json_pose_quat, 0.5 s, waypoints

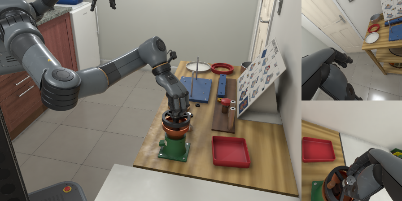R 494 -480 181, 1 1 -100, 19 -98 0, 20, tips 17 28 124, 25 65 125, 6 64 124, -14 60 121. L 525 303 375, 0 0 -100, -100 0 0, 96, tips 17 13 122, 29 -106 123, 6 -107 125, -18 -107 121. Camera 27 -1182 705, 40 77 -50, 88 -47 -1
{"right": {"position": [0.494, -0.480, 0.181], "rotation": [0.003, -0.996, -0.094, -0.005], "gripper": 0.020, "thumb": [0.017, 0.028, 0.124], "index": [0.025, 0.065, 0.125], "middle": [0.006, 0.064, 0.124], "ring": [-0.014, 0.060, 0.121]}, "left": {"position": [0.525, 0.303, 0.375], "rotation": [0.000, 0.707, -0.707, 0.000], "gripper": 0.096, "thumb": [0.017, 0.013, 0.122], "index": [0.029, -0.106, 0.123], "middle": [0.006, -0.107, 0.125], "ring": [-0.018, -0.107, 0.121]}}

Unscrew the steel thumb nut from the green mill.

{"right": {"rotation": [0.003, -0.981, -0.193, -0.004], "gripper": 0.003, "thumb": [0.019, 0.044, 0.119], "index": [0.024, 0.056, 0.122], "middle": [0.006, 0.059, 0.123]}}
